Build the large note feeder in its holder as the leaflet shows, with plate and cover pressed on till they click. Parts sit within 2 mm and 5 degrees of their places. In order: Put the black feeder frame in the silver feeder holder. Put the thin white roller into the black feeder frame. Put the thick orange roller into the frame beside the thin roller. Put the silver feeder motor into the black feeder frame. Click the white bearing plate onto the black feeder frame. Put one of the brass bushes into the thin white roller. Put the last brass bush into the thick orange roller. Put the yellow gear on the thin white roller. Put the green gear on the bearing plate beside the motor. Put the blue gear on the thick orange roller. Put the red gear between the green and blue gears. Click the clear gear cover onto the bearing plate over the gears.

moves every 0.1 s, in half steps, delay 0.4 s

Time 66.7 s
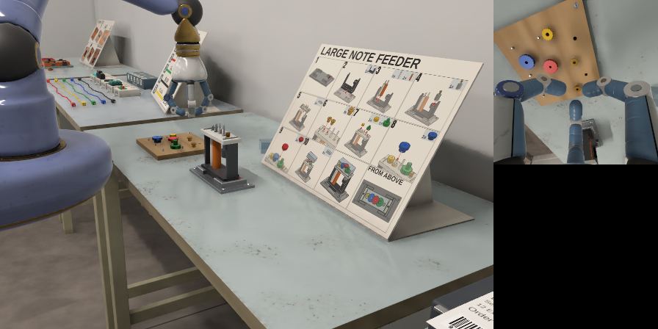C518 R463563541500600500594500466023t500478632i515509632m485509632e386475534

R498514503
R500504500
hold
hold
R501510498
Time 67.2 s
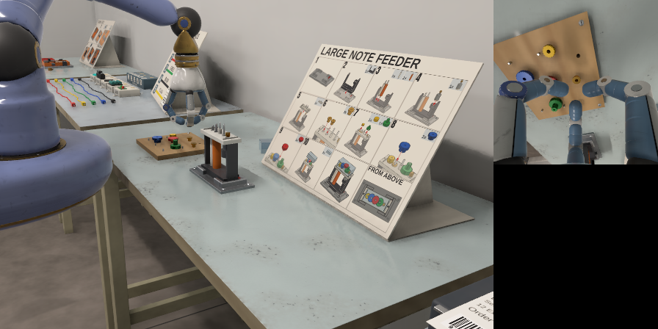C518 R461571546499600500595501469021t500481632i516509632m484509632e386479537

R501522498
R503526499
R500524500
R500518500
R500514500501498498500
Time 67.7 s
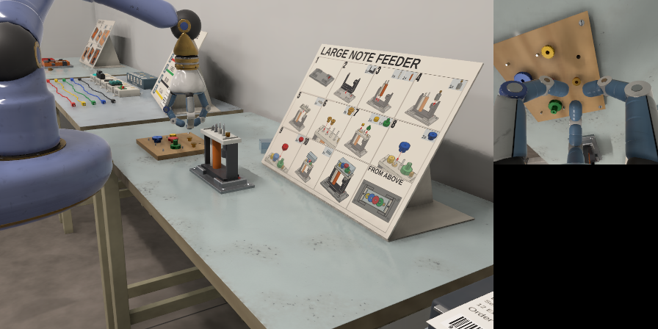C518 R461572545499600500595501469021t500481632i516509633m484509632e386480537

R500514500
R500512500
R501508498
hold
R500500500
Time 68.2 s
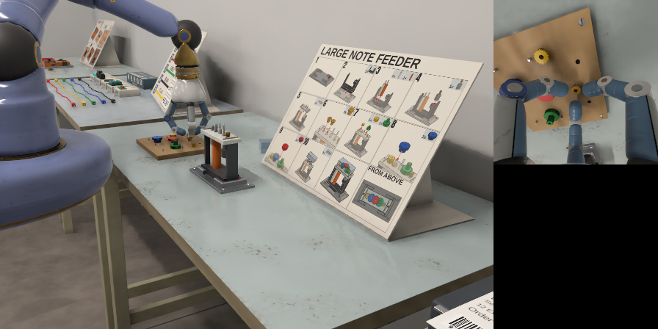C518 R461577545499600500595501470021t500481632i516509633m484509632e388482538

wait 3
Rt500505500i496497500m504498500
hold
Rt500505500i496497500m504498500
Rt500504500i495498500m504498500
Rt500504500i495498500m504498500
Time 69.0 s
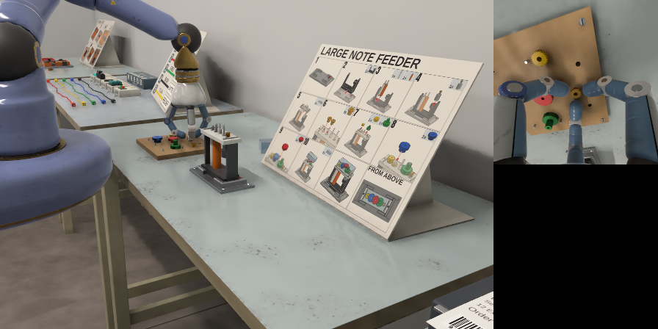C518 R461579545500600501595500470021t500481632i516509633m484509632e388483539

Rt500504500i495498500m504498500
Rt500500499i498499498m501499498
Rt500502498i496497496m504497497
R500492500t500502497m504497496
R500472500m504498497e493492496
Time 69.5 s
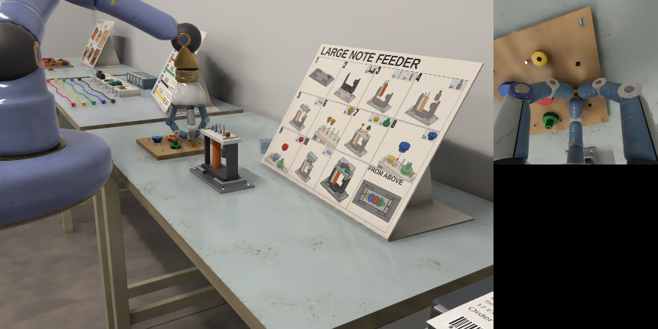C518 R461579545500600501595500470009t500488633i511506633m488507633e388483539

R503454488500504500500e492482490
R511446469500510500500e497474486
R520448444500518500500e510472485
R525458424499524502500e520474487
R530464412499528502500e529476488
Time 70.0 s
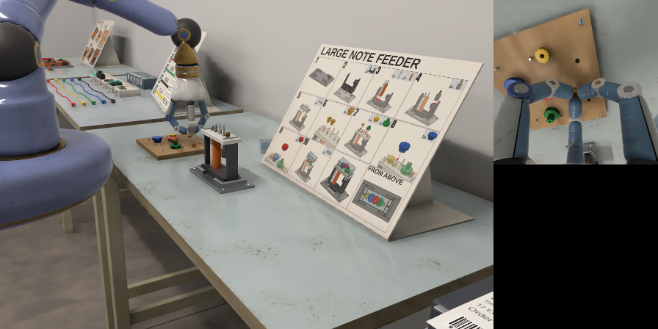C518 R461576545500600501595500470008t500488632i510506632m489506632e387481538

R533464407500528500500e534478488
R532464406498528499500
R532466406497528501500
R531466408497528501500
R531466408498528499500e545488486
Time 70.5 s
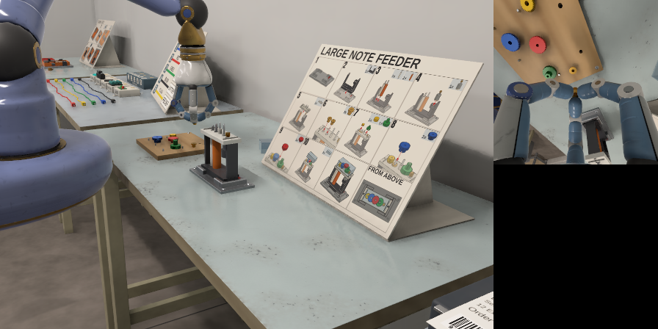C518 R468563527500600501588501452008t500488632i510505632m489506632e390474534

R530466410498528499500e546492487
R529466414499528502500e550492485
R524480432499522502500e544496488
R514506459498512499500
R507516481498506499500
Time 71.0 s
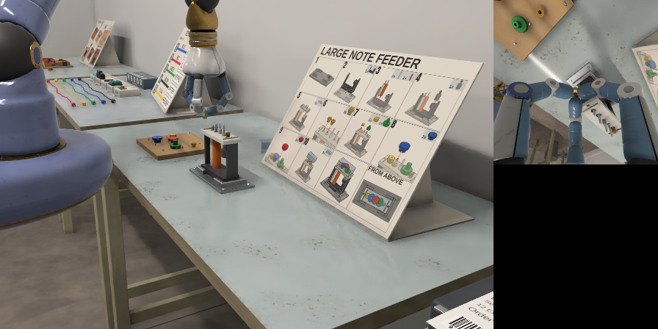C518 R476554503500600501572501431008t500488632i510505632m489506632e401469530

hold
hold
hold
hold
hold
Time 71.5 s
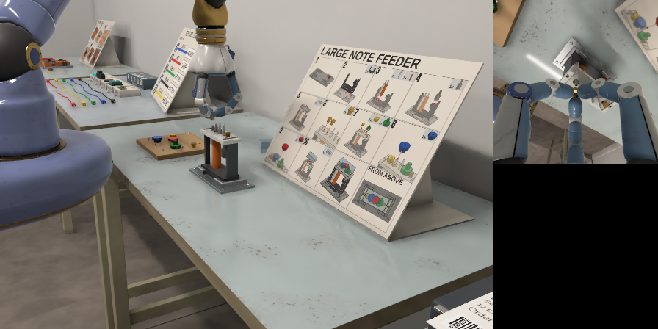C518 R480553490500600501562501421008t500488632i510505632m489506632e411468527

R498506499
R498512499
R501514498
R501512498
R500514500
R499514502
